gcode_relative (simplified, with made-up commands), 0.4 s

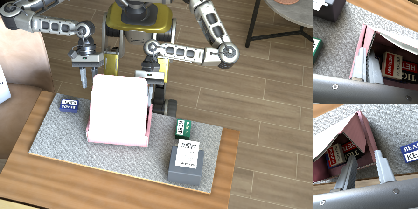R 428 -127 177, 58 13 -81, -11 -97 -23, 32. L 466 96 145, 78 1 -63, 5 -100 4, 2. Base. Camera 1572 206 1587, -61 -4 -79, -10 99 3

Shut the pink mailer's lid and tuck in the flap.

T1 G91 G1 X-1.1 Y-27.4 Z2.2 A19.6 B15.8 C-3.7 S47.9
T2 G91 G1 X0.0 Y0.0 Z0.0 A0.0 B0.0 C0.0 S3.0
